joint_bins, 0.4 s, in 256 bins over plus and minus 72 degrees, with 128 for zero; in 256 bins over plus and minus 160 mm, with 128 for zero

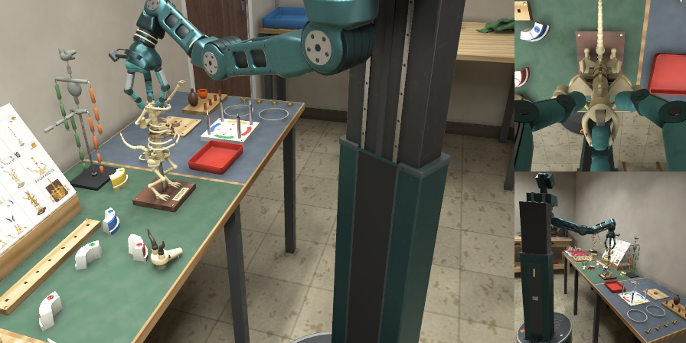R joints 86 68 47 42 -107 109, 187 -579 1091, 0 0 -100, -100 -1 0, 35, tips 0 -26 153, 22 13 152, -22 13 153. Torso joints 705. Base. Camera 753 608 1592, -53 -68 -50, -77 63 -4

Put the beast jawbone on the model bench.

128 128 128 128 128 128 36 128 134 128 124 125 128 134 125 128 128 128 128 128
